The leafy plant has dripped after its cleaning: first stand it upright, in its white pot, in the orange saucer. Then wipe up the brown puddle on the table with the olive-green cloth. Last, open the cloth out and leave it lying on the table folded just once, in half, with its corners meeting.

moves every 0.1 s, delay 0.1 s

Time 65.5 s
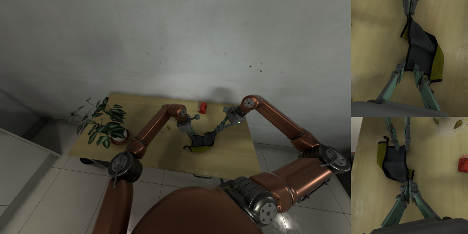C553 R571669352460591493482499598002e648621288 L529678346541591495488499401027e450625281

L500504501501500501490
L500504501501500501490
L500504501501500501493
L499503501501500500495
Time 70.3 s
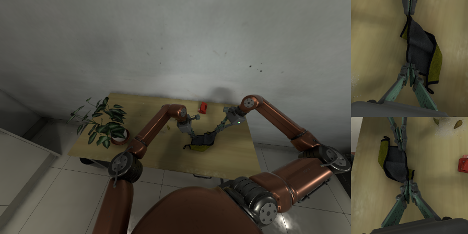C553 R571669352460591493481499598002e648621288 L529679346541591495488500401004e450625281

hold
R500491493501501500500 L493486493502497501500
R500483486502502500500 L486470484503495501500
R500475479502502500500 L481456477504494502500
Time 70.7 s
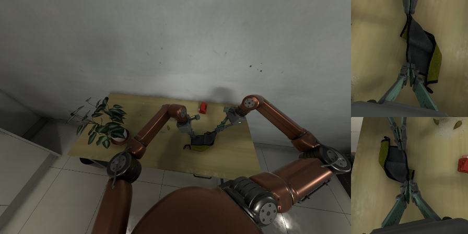C553 R571667351459591494482499598002e648621286 L528677344540592496490501401004e449625280

R499472477503502500500 L481453475504495502500e461483494
R499472478502502500500 L483455476504495502500
R499472478502502500500e506497483 L483457476503494501500
R497471476502502501500 L482457474503494501500
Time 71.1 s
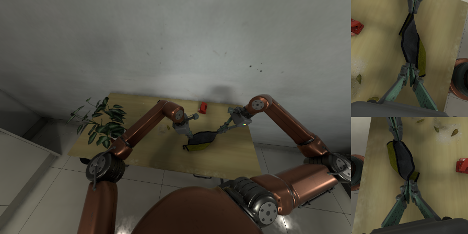C553 R571657343459591498485495599002e650622280 L522661336538592505497506400004e434619278

R496468475503502501500 L483457473503494501500
R495464473 L483456471503495502500
R494460471502501500500 L482455469503495502500
R492457468502501500500 L482455467503495502500
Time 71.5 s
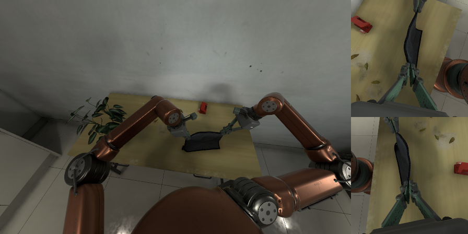C553 R569645334458591502487491599002e651621275 L516645327536593512504511401004e423611275

R491457469503502500500 L483458468503495502500
R493465474502502501500e500491499 L487466474503495502500
R495476482502502501500 L490477481503495501500
R496494493 L494495492502497501500
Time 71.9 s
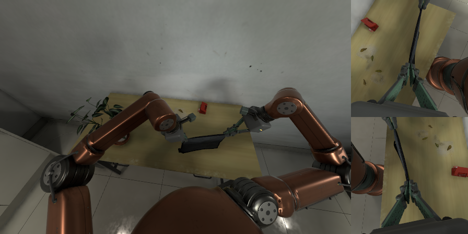C553 R567631324459591507489488599002e652619275 L510631316533593519511516402004e415601271

R497510503 L496512502
R498525511 L497527511
R499533517 L497534517
R498535524 L497534524
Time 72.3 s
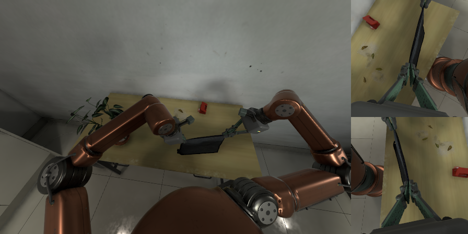C553 R566635325458591507490488599002e652619274 L509636317532593520512517402004e413602270

R497533531e499502506 L496532530
R495532539 L494531539
R495531543 L494531543
R495531544 L494531544
